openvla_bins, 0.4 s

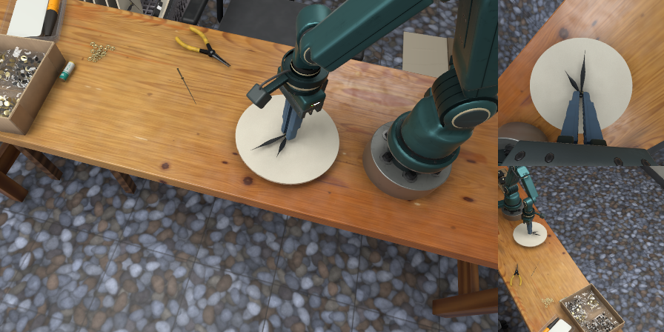R 75 -67 636, -4 46 89, -47 -79 39, 6. Camera 1293, 4 -46 -89

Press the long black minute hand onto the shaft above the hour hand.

128 128 128 128 128 128 25
